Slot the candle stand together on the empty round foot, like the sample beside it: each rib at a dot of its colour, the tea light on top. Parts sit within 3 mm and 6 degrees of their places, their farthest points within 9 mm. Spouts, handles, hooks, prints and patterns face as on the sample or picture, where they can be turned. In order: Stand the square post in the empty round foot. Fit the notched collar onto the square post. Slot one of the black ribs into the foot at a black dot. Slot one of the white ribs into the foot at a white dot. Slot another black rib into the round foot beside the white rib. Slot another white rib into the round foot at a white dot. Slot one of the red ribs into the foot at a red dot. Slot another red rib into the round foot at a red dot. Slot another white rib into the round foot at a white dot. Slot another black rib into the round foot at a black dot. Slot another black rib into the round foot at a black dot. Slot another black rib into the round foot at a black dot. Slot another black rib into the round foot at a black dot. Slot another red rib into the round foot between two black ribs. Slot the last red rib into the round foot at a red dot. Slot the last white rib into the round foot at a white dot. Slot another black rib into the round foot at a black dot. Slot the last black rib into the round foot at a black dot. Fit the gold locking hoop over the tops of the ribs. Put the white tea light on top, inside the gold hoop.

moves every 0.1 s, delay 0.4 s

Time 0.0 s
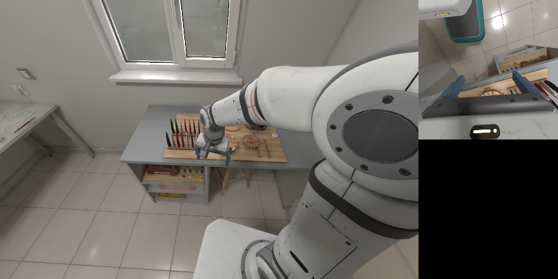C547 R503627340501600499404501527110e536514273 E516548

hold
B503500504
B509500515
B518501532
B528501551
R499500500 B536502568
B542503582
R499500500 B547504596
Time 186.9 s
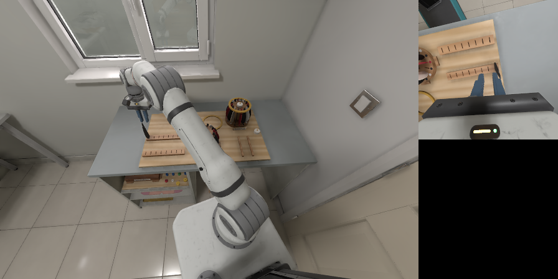C551 R410643398501598481400501501019e468556342 E480552

R504514501
R502505500500500500500
hold
hold
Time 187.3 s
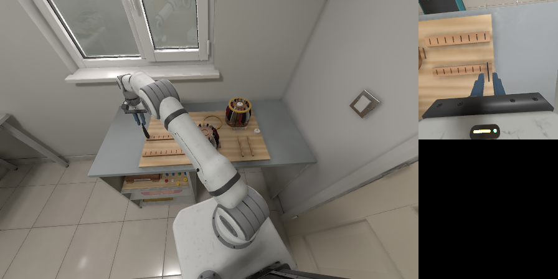C551 R405652400502598480400501492019e462567345 E480552

hold
hold
hold
R500490500
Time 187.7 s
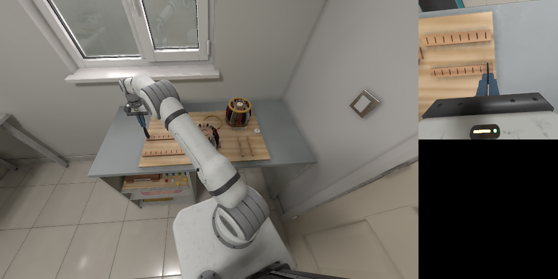C551 R405654400502598480400500492003e462568346 E480552

R501479500500501500500
R507471499501508499500
R516471499502517498500
R529480498503529495500
R540491498504539494500
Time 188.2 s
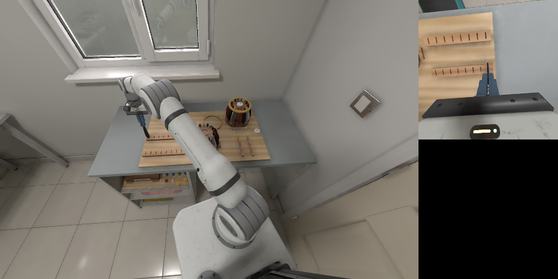C551 R405652400502598480400501493002e463568345 E480552

R545499497505545494500
R545500497505546494500
R545501496504547495500
R545501497504547496500
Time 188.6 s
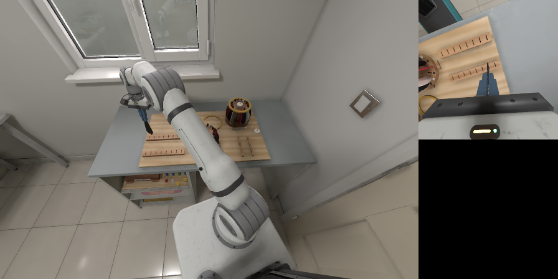C551 R414642399501599483403505523002e468557342 E480552

R545501497504547497500
R545501496504546497500
R547502495504545498500
R550502494503542499500
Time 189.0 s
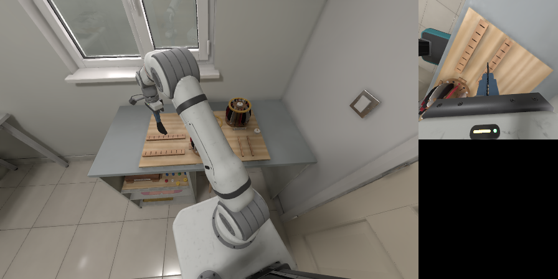C551 R433643398499600490439507579002e479543337 E480552

R552504492502534500500
R549506491502523500500
R540507490501512499500
R530507491500505499500
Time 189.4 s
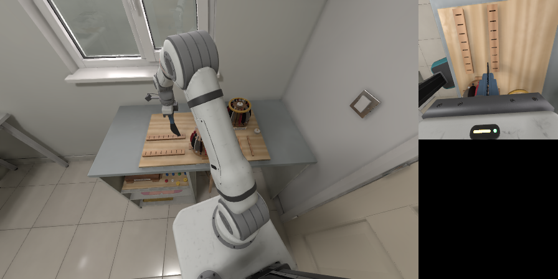C551 R452644396498600497500503600002e490534333 E480552

R516504495
hold
R500500500
hold
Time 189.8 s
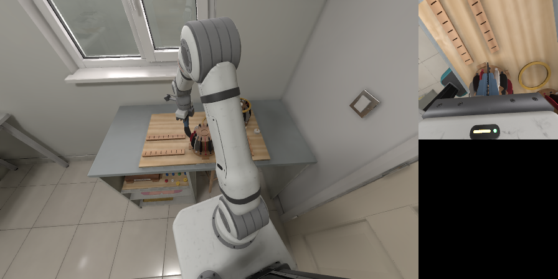C551 R470646392498600500529501596002e499528329 E480552

hold
hold
hold
hold
hold
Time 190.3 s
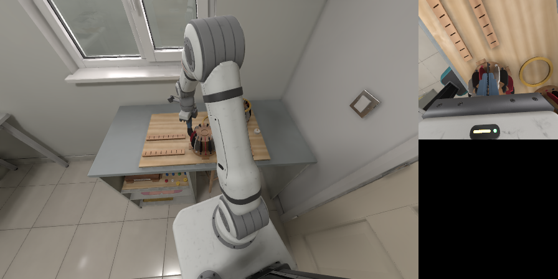C551 R473647392498600500529501596002e501527328 E480552

R504503500
R507506499
R506509499
R502510499
R500507500
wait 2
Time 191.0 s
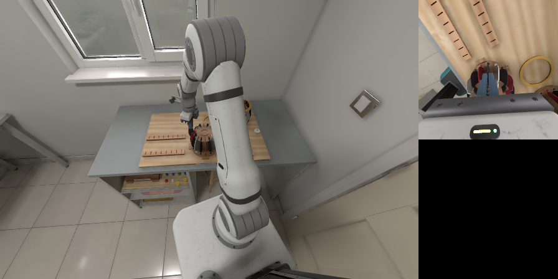C551 R475649391498600500529501596002e501527329 E480552

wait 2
R501501500501500501500
R502500499501500502500
R504500499501500503500
R504499499501500503500
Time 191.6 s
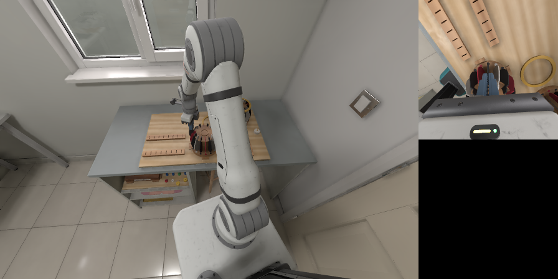C551 R475650392498600500529501596002e501528330 E480552

R504499499501500503500
hold
hold
R501500500
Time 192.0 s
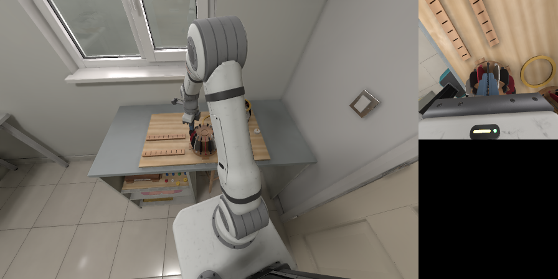C551 R476650391494600501529501596002e502527329 E480552

hold
hold
R503501499501500502500
R506503498502500505500
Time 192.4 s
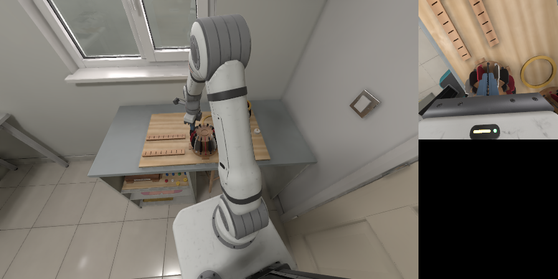C551 R477650391492600501529501596002e504527329 E480552

R508506498502500507500
R508510498502500506500
R505510499
R503508499
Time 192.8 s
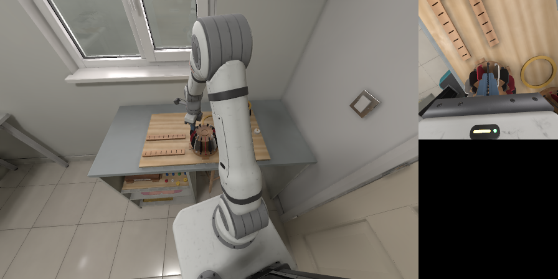C551 R477650391489599502529501596002e504526328 E480552

R501506500500500499500
R501505500
R501502500
R501500500
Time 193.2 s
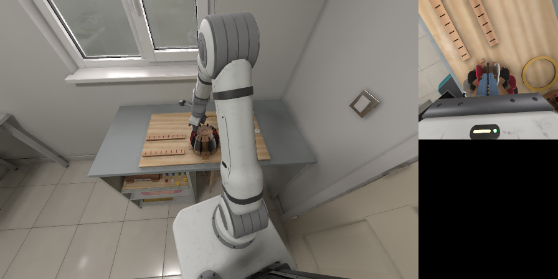C551 R479653390481598505529501596002e507526329 E480552

R501499500
hold
hold
R501499500500500499510
R501499500500500499507
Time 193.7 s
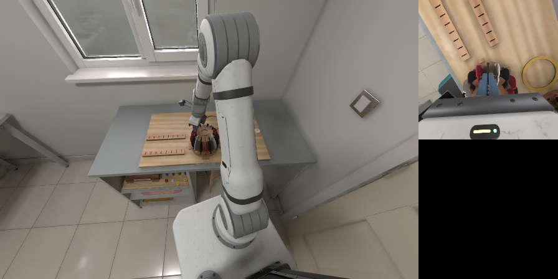C551 R479653390482598505529501596002e508526328 E480552

hold
hold
hold
hold
hold
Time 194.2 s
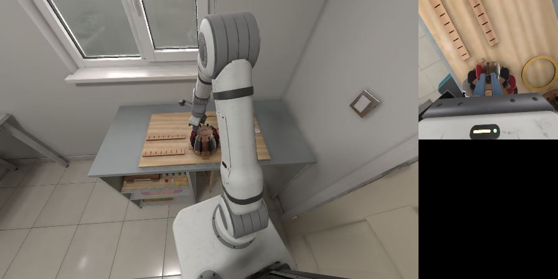C551 R480652390482598505529501596009e508526328 E480552

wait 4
R500487500
R501474502
R507472516500498499500
R514480532500496497500
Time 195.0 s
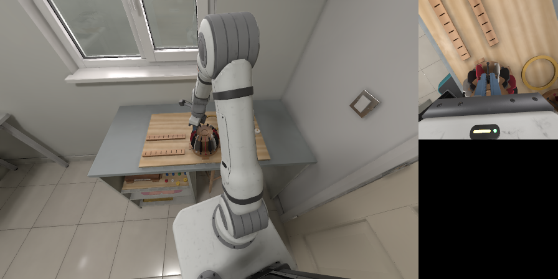C551 R480652390482598505529501596008e507526328 E480552

R519491547500495496500
R521497552500494496518
R522500553500493495500
R522501553499493495500
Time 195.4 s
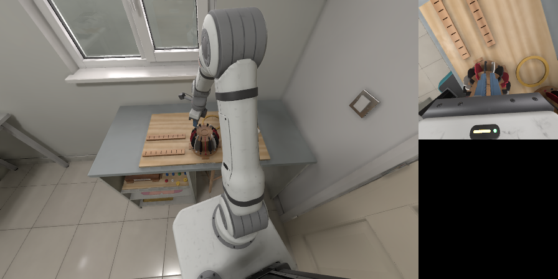C551 R481643395483599505528500596008e509524326 E480552

R522501553499494495500
R523501553500494495500
R523501553500493495500
R522503552500493495500
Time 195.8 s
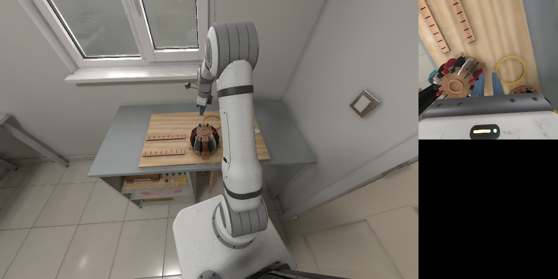C551 R490642416489599503519499598021e511531337 E480552

R519514548500494496500
R516527540500496497500
R510542524500498498500
R505552510
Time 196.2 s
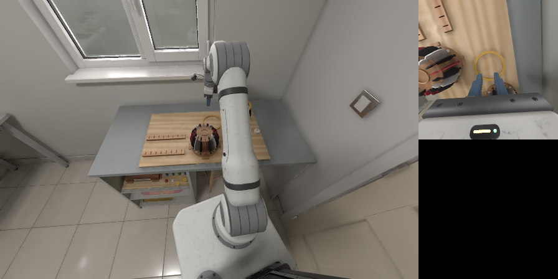C551 R500642438496600500509500600026e512544352 E480552

R501556501
R500555500
R500547500
R499536499
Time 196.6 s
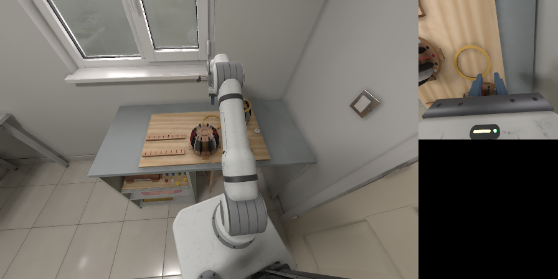C551 R505655451500600499504501600026e514562365 E480552

R499519499
hold
R500500500
hold
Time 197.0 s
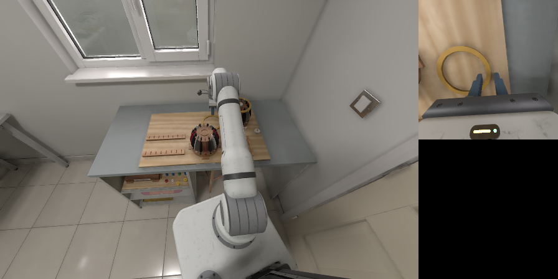C551 R505677452500600500504500600026e513573370 E480552

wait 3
R501505500500499500493
R502510501
R502509500500500500500
hold
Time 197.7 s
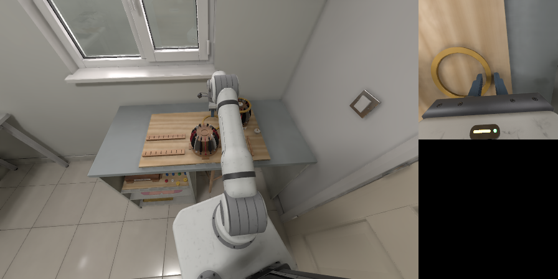C551 R505680452500600500504500600026e513576371 E480552

R500499500
hold
hold
hold
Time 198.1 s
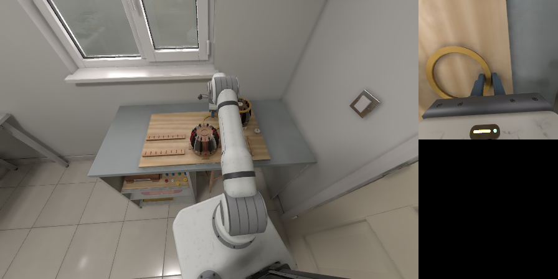C551 R506683452500600500504500600019e513578372 E480552

R500499499500500500497
hold
hold
R500500500500500500497
hold
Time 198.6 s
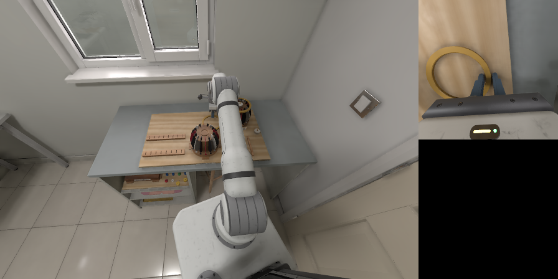C551 R506683452500600500504500600019e513578372 E480552

R500500500500500500497
hold
hold
hold
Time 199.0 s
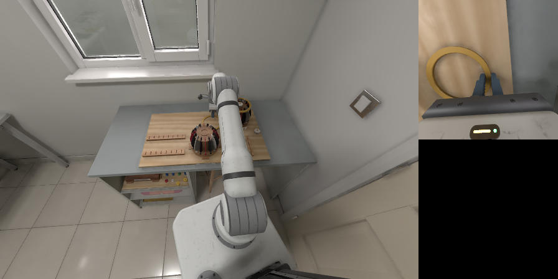C551 R506683452500600500504500600013e513578372 E480552

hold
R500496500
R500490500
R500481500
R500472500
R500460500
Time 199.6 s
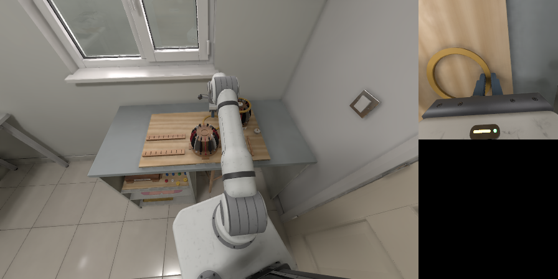C551 R506683452500600500504500600012e513578372 E480552

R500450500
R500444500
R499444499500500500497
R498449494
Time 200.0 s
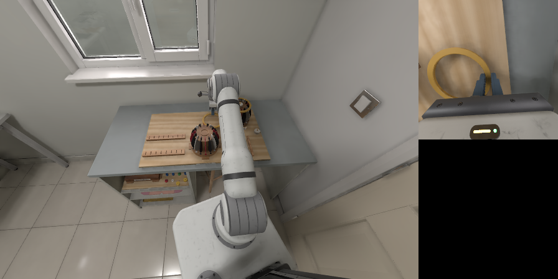C551 R506676452500600500504500600013e513574371 E480552

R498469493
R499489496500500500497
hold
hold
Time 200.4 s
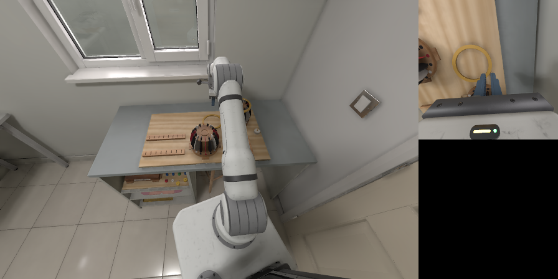C551 R506654452500600500504500600010e514563365 E480552

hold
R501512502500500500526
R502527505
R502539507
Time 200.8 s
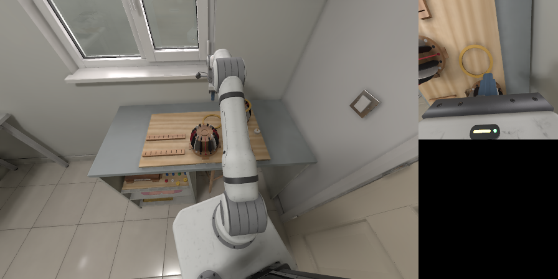C551 R505646450500600500504500600000e514558362 E480552

R502542507
R502538505
R501532504
R501528502
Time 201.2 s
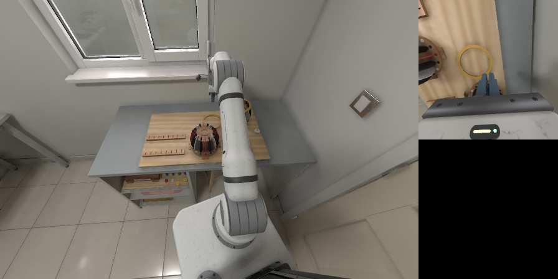C551 R505651451500600500504500600009e514561365 E480552

R500528500
R500527500
R500524500
R500514500
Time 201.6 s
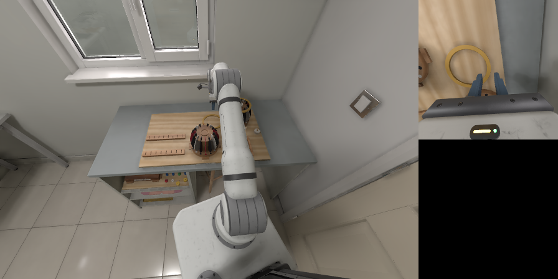C551 R506667454500600500504500600026e514571369 E480552

R500505500
hold
hold
hold
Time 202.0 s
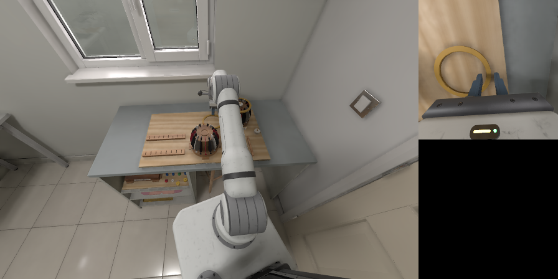C551 R506678454500600500504500600026e514577372 E480552

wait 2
R501506500500500500493
R501512500
R500511500
hold
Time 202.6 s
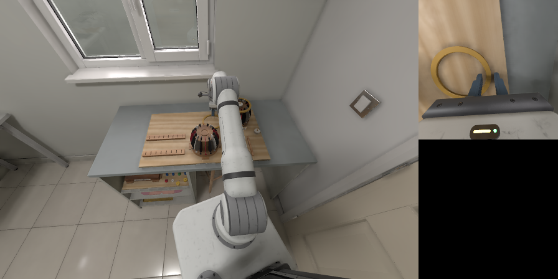C551 R506679454500600500504500600026e514578372 E480552

R500499500500500500500
hold
hold
hold
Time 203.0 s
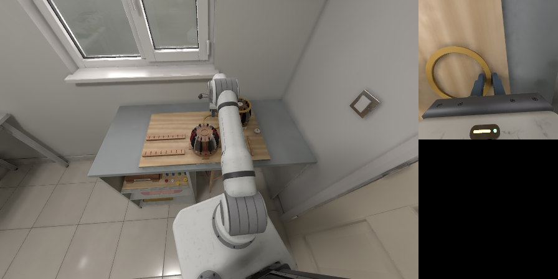C551 R506683454500600500504500600019e514580373 E480552

R500500500500500500496
hold
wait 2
R500499499500500500496
hold
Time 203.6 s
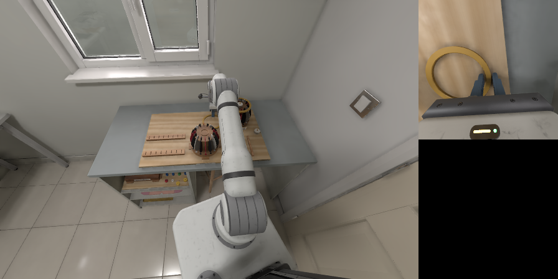C551 R506683454500600500504500600019e514580373 E480552

R500499500500500500497
R500500500
hold
R500500500500500500497
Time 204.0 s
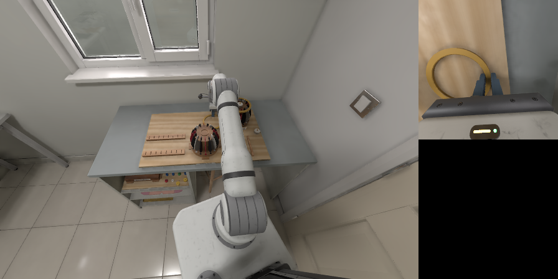C551 R506683454500600500504500600012e514580373 E480552

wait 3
R500495499
R500489499
R500480500
R500472500
R500459500
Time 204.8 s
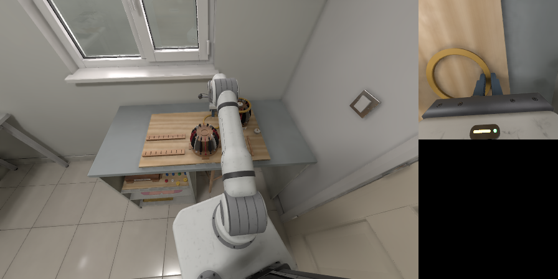C551 R506683454500600500504500600012e514580373 E480552

R500448500
R500442500
R500442499
R498445491
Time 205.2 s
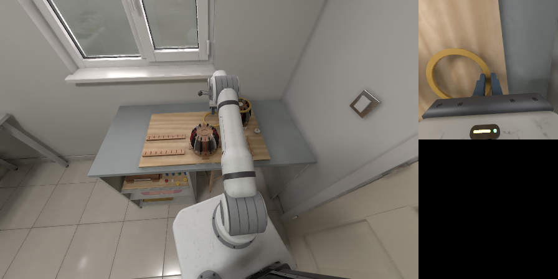C551 R506676454500600500504500600012e514576371 E480552

R495451480501500500500
R491467465503500500500
R488483452504500500500
R486495445504500500500
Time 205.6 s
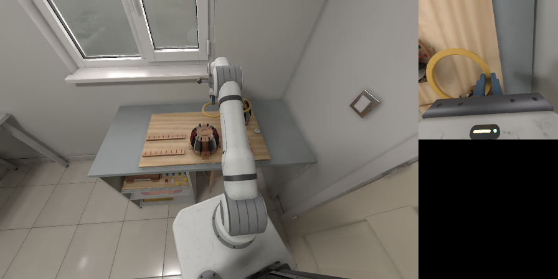C551 R506653454500600500504500600012e514565366 E480552

R486498444504500500500
R486499444503500500500
R487499445503500500500
R487500447503500501500
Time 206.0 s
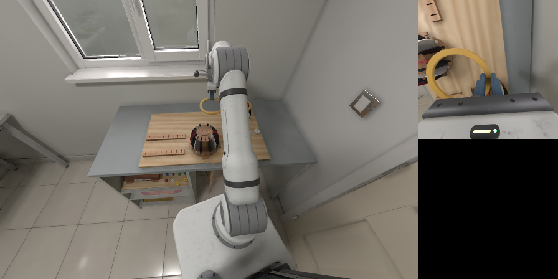C551 R503639441500600504504496600012e513545353 E480552

R488501451503500501500
R491505464502500500500
R494510478
R498509491500500500500
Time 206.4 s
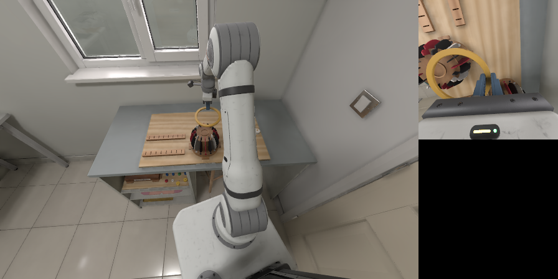C551 R497638418500599510504490599012e511530335 E480552

hold
hold
R500499500
hold
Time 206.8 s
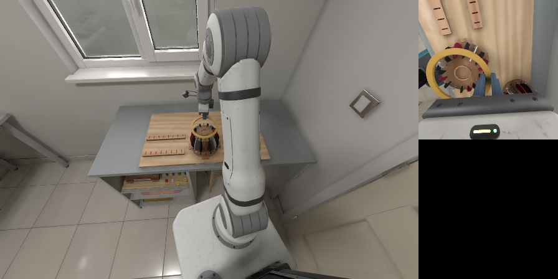C551 R493641402500599514504486599012e511523325 E480552

hold
hold
R500505500
R500510500
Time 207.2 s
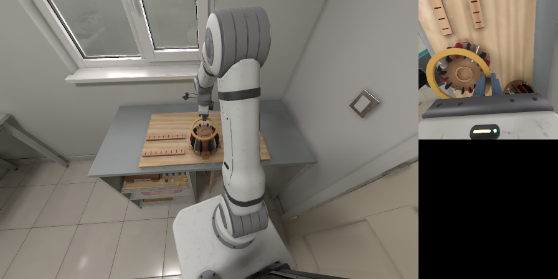C551 R493641401500599514504486599012e511523325 E480552

R500512500
R500511500
R500507500
hold
hold
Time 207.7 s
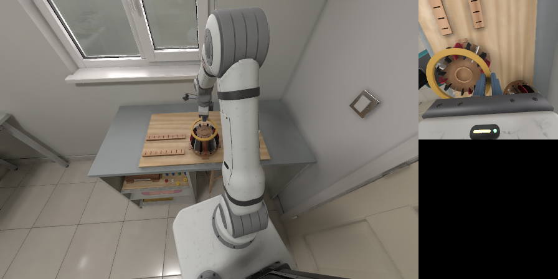C551 R493643401500599514504486599012e510524326 E480552

hold
R500500500500500500506
hold
hold
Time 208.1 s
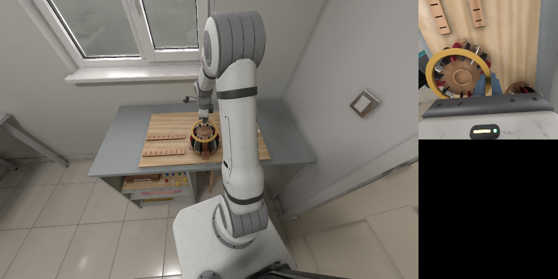C551 R493647401500599514504486599012e510525328 E480552

hold
hold
hold
hold
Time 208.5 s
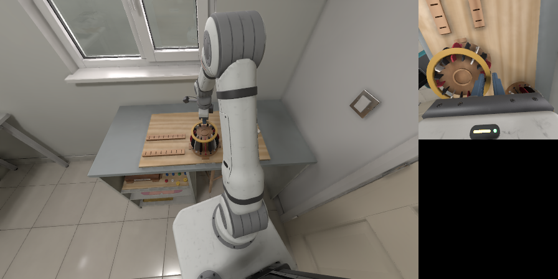C551 R493647401500599514504486599018e510525328 E480552

hold
R500493498500502501500
R500487497501505502500
R500487495502508504500
R500493493503510505540
R500498493503512506540
R500499492502512507540
R500499492502512507540
R500499493502512507540
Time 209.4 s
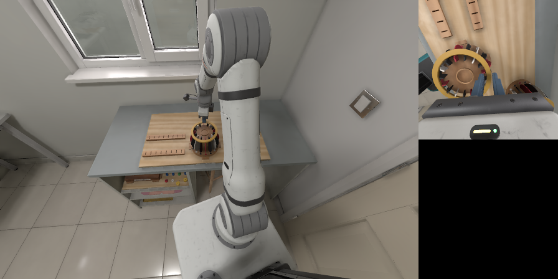C551 R493643400498599516510485598018e511523325 E480552

R499500492502512507540
R499499493501512507540
R500499492501512507540
R500500492501512507540
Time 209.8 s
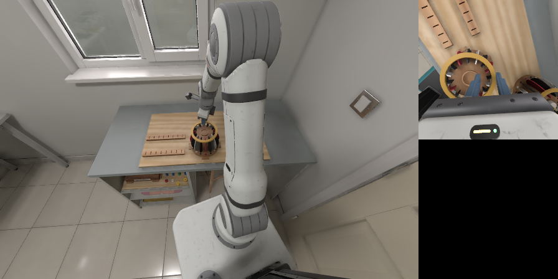C551 R493642397491598520528483594038e513521320 E480552

R500500492501512507536
R500499492501511507500
R500499492501511507500
R500499492501512508500
